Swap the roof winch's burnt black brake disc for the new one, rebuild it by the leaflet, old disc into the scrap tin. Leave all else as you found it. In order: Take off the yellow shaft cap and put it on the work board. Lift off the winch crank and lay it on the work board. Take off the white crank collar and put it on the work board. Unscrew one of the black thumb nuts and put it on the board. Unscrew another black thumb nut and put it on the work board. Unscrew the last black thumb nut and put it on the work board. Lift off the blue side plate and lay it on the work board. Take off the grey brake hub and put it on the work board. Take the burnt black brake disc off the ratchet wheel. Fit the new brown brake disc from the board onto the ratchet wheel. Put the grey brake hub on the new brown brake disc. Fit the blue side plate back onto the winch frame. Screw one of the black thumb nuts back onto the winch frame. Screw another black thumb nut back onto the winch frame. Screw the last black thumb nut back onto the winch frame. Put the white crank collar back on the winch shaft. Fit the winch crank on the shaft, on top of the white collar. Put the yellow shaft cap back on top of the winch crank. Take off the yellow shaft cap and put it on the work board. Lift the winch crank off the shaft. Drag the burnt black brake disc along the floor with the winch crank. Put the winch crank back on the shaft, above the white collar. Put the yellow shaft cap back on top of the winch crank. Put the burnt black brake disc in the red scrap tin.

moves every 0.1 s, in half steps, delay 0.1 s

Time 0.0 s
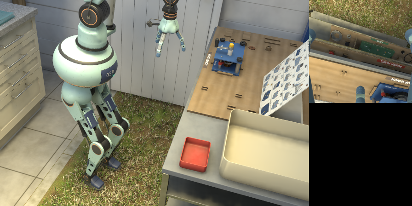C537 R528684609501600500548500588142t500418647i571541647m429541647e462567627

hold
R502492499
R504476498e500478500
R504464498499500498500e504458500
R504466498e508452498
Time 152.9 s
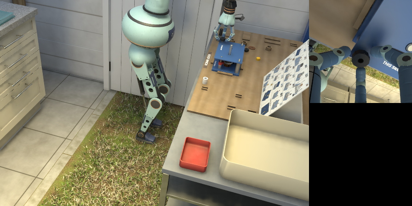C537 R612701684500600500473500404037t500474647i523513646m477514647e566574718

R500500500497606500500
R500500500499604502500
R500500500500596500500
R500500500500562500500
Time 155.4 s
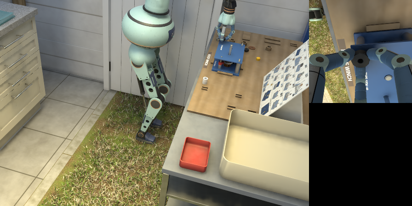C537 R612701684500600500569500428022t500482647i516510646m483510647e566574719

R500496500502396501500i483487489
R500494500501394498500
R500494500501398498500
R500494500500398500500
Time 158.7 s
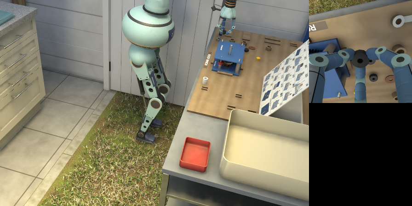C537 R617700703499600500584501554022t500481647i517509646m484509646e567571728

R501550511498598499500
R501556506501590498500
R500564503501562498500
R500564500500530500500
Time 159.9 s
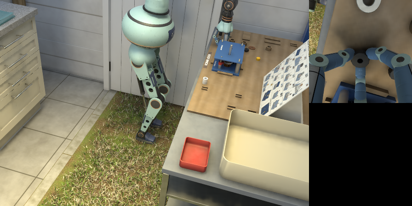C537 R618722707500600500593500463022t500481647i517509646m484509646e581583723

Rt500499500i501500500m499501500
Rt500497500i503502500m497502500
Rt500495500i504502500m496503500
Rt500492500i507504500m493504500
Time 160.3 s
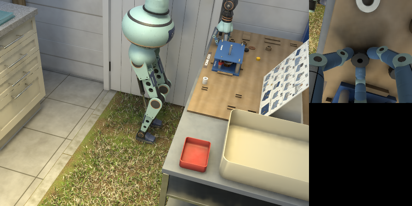C537 R618722707500600500592500462027t500478647i519510646m482511646e581583723

Ri505503500
Rt500497499m496502500
hold
hold
hold
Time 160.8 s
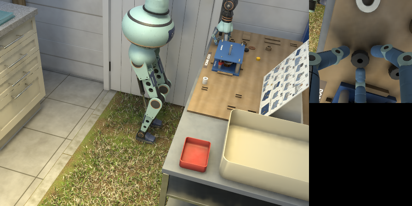C537 R618722707500600500592500462040t500472646i524513646m476514646e581583723

R500468500t500493500i506504500m494503500
R500434500t500481500i516510500m484509500
R504416505505510496500t500472500i525515500m475514500
R507418511514524495500t500478500i520512500m480512500
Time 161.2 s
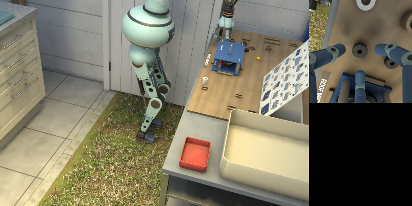C537 R618715707500600500592500462053t500465646i530517647m470517647e576578725

R507420508528542494500
R501424506541558493500
R484424495552566492500
R467426487557568491500
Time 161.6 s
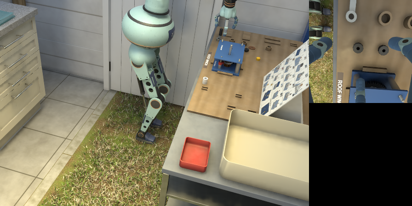C537 R619696709509597521573508433098t500443646i549528647m451528647e565571726

R452432480561568489500
R447440477567566486500
R451450475569564483500
R456456471572564480500
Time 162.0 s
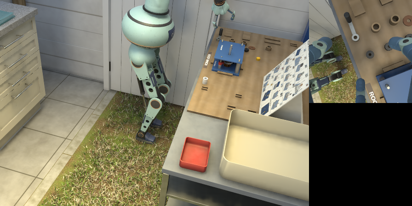C537 R609681706536577552536540416098t500443646i549529647m450529647e553567720

R469464465571562474500
R477472457569564470500
R484486445567566469500
R487500435563566468500
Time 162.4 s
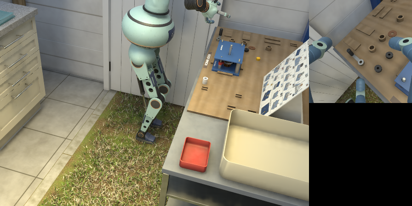C537 R604672698574537556511575435099t500443646i550529647m450529647e546571705

R486520426559566470500
R486538423555566474500
R484560427550564481500
R477578434545562487500
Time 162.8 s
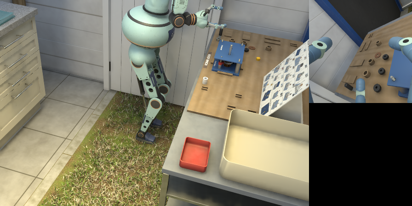C537 R602675683596504526506593464099t500443646i550529647m450529647e544587683

R474588449538554494500
R473590464531548499500
R476584479525538504500
R480574490519530505500
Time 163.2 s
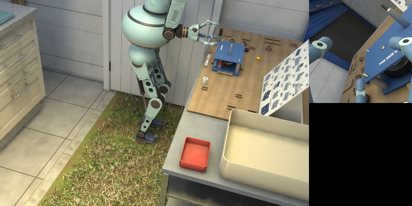C537 R596694670598497483502600493099t500443646i550529647m450529647e545609667

R488546496512518504500
R496516499
hold
hold
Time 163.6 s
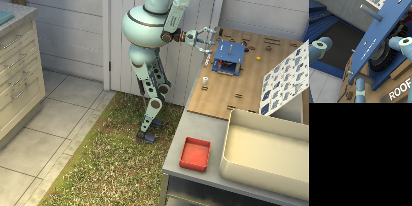C537 R594702668596500472500600500099t500443646i550529647m450529647e547619663

R515510497
R529518492
R536514490
R536508490
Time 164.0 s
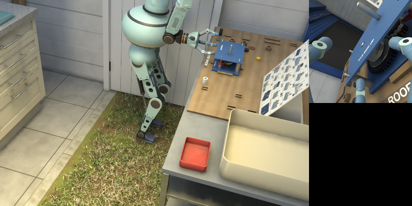C537 R598705667596500473500600500099t500443646i550529647m450529647e550620664

R534504489
R533500490
R530496490
R525492494
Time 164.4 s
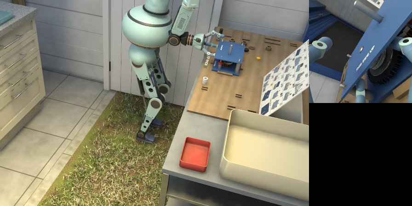C537 R606705665596500473500600500099t500443646i550529647m450529647e557620667

R512486497
R503482500
R500488500
hold
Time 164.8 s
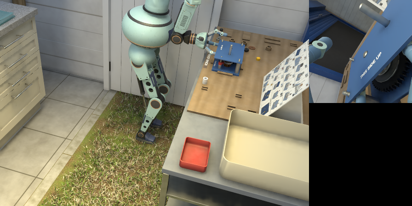C537 R608702664596501472499600500100t500443646i550530647m450530647e560617670

R500498500
Ri500498500m500498500
Rt500514500i492494500m507494500
Rt500524502i482488500m518488500
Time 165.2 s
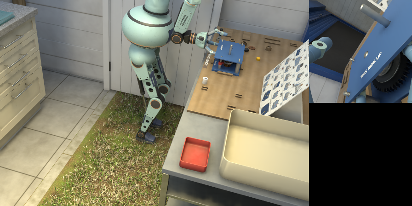C537 R608702664596501472499600500099t500443646i550530647m450530646e560616670

Rt500520503m517488500
Rt500530494i492492501m509492501
Rt500537483i506497501m495497501
Rt500535480i513499500m487499500
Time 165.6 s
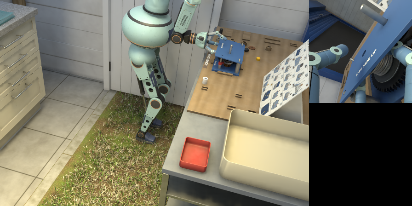C537 R608702664596501472499600500061t500469648i536522647m464522647e560616670

Rt500527482i515500500m485500500
Rt500521485i512500500m488500500
Rt500518487i506499500m494499500
Rt500516490i501496500m498496500
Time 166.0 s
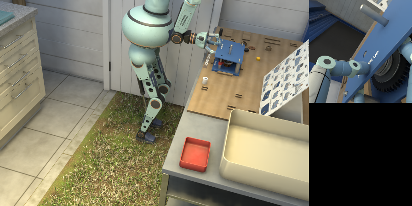C537 R608702664596501472499600500064t500509627i549526648m451526648e560616670

Rt500517483
hold
hold
Rt500512484i500488500m499488500
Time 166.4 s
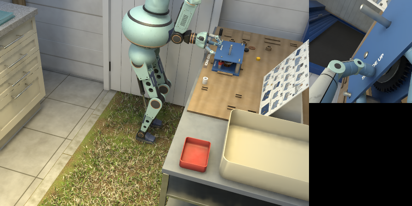C537 R608702664596501472499600500073t500515626i549532648m451532648e560616670

hold
R500490500t500511485i500487500
R500474500
R497462500
R499456502
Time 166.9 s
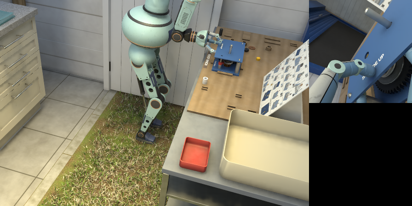C537 R608698664596501472499600500074t500516626i549533647m450532648e559613671

R500456500
R499458502
R500456500498500496500
R500456500
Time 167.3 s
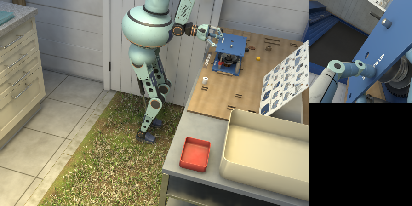C537 R608690664596501472499600500074t500517625i549533647m450532647e557604675

R493460487498500499500
R484468465499500502500
R474480439500500503500
R465494417502500504500
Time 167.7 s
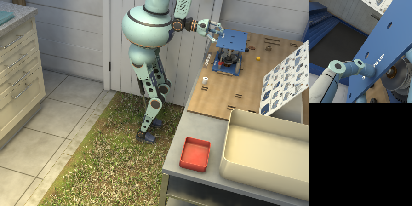C537 R606682659596501472498600500074t500516626i549533647m450532647e552595679

R460504408501500506500
R458508404501502506500
R458508404501502506500
R458506407501500506500
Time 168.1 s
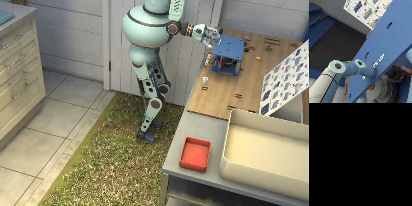C537 R598683639596506472494600502074t500516626i549533647m450532647e541594676

R458504407501500506500
R458506404499502507500
R458510407501502508500
R460514408501502508500
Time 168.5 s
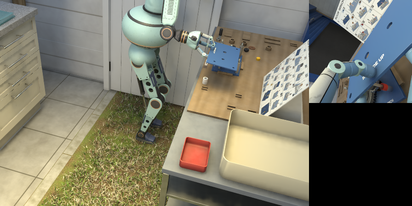C537 R589685618596512473489599502074t500517625i549533647m450532647e533598671

R466528423503502510500
R476552446503502512500
R486568469503502515500
R494574488503502515500
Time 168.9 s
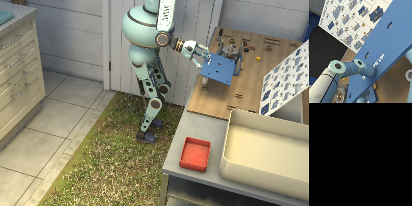C537 R582694603594521473480598505074t500516626i549533647m450532647e527605666

R500568500502500514500
R502554501501500511500
R500534500502502507500
R499514502500502503500
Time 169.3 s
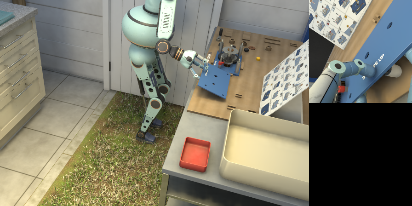C537 R582707603592530474471596507074t500516626i549533647m450532647e528613662

hold
hold
hold
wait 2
R500502500
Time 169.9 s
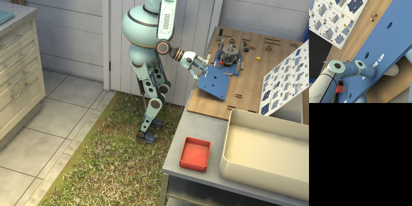C537 R582709603591531473470595508074t500517625i549533647m450532647e528614662

R500508500
R502510501
R502510501
R499510502500498500500
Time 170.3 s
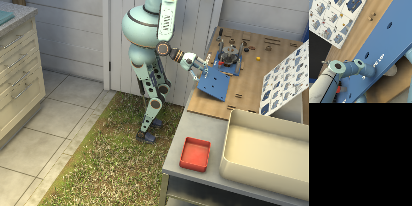C537 R582711603591531473470595508074t500516626i549533647m450532647e528615661

R499508502
R500504500
R500498500
hold
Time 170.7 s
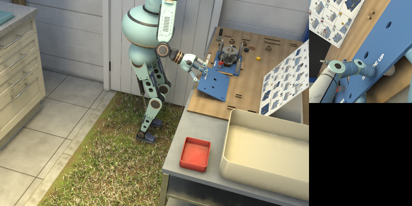C537 R582712603591531474470595508074t500516626i549533647m450532647e528616661

hold
hold
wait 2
Rt500497504i499494499m501494499
Rt500472523i499489498m502490498
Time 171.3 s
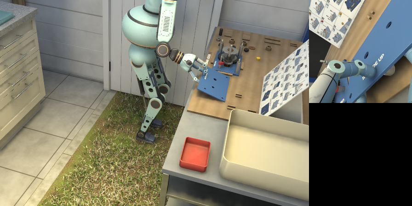C537 R582712603591531474469595508074t500516625i549533647m450532647e528616661

Rt500475518i500486497m501488497
Rt500478512i499486497m501488497
Rt500482504i499492498m501493498
Rt500490502i499499501m501500501
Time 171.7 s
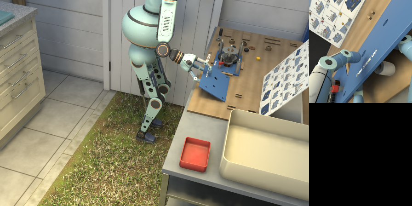C537 R582712603591531474470595508061t500490644i549520645m452521644e528616661

Rt500493502i499509503m500509503
Rt500498502i495514503m504514503
hold
hold
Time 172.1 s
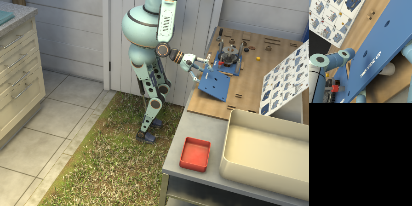C537 R582712603591531474470595508073t500481648i547533647m453533647e528616661

R495506504500502497500
R488512506499502494500i505489499m495490499
R474506508t500501500
R461492511t500502499i504494499m496494499
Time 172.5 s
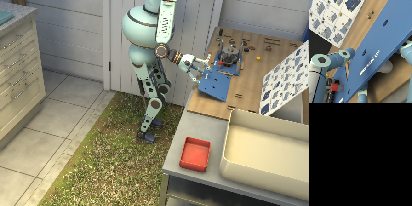C537 R580713603592529473472596508070t500481649i547529647m453529647e527618660

R463486512t500503499i501501500m499500500
R482492507t500502499i500503500m501502500
Ri499503500m502502500
Ri499501500m501501500
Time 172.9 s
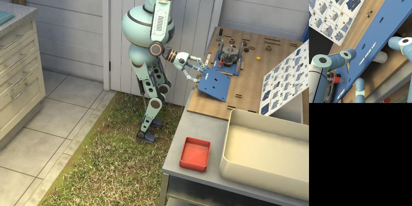C537 R574711605592529473472596508071t500483648i549528647m451528647e523616661

R496498502i500499500
R484494505t500501499m500499500
R472490506
R469490507
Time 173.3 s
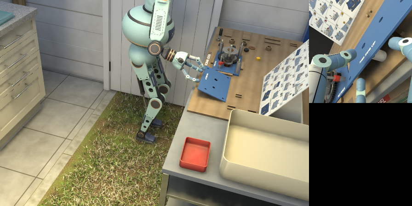C537 R572711606592529473472596508070t500484647i549528647m451529647e522615661

R474492508
R486496505
hold
hold
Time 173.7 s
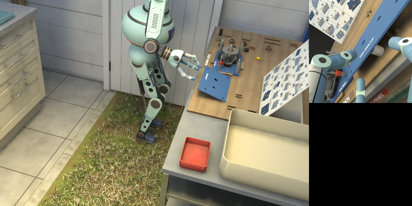C537 R568709607592529473472596508070t500485647i549528647m451528646e519613662

R515476509492486504500t500495500i498499500m502498500
R532450520484472511500t500489500i490494500m510494500
R544436532477460517500i489494500m510494500
R551436539473454522500t500493500i490494500m511494500
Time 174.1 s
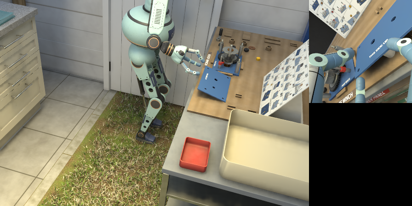C537 R572702610593532483467594496067t500478647i544525647m456525647e521609664

R557440547469446524500i490494500m510494500
R562444553466440527500i490494500m510494500
R564452555461436531500i489494500m510494500
R565460556458434531500i489494500m510494500
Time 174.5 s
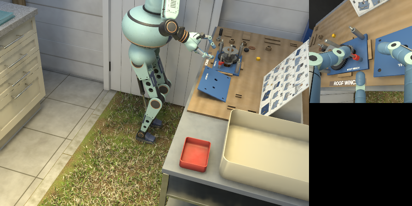C537 R585690621586549511459581458051t500473647i532518647m468518647e530596672

R565468556455432531500t500505499i495497499m505497499
R562476551455430531500t500515494i484491493m517491493
R560480544454430530500t500503499i495497499m505497499
R558484540455430528500t500495502i500500502m500500502
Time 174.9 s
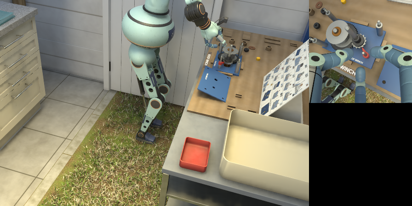C537 R598685634561574528476551417025t500482644i519511644m481511644e542587683

R557488537455430526500
R554490532456430524500m496502502
R549492528459432524500t500498500
R543492523462438523500
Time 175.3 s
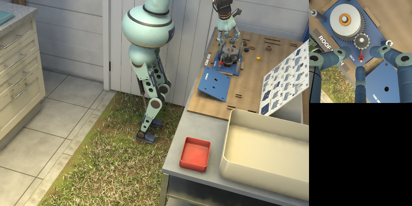C537 R609683641531592524518519403036t500474647i522513647m478513647e554582693

R534494519466440521500
R525494514468444521500
R517496511474450520500
R510496510480458520500
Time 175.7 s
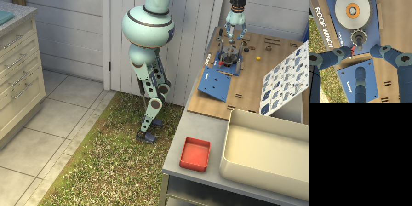C537 R615682644510599509553502415037t500474647i523513647m477513647e562581701

R504498505487474513500
R502500501
hold
hold
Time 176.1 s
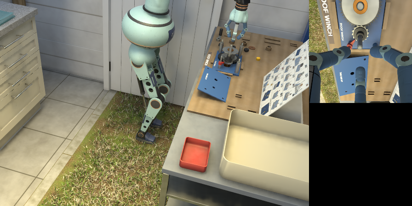C537 R616681645500600500569500428037t500474647i523513647m477513647e565580704

R499526502
R499552502
R498572499
R498580499498500499500
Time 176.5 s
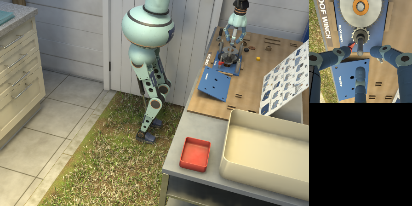C537 R616688645500600500569501428037t500473647i523513647m477513647e566582702

R499584502
R499576502
R500560500
R500538500
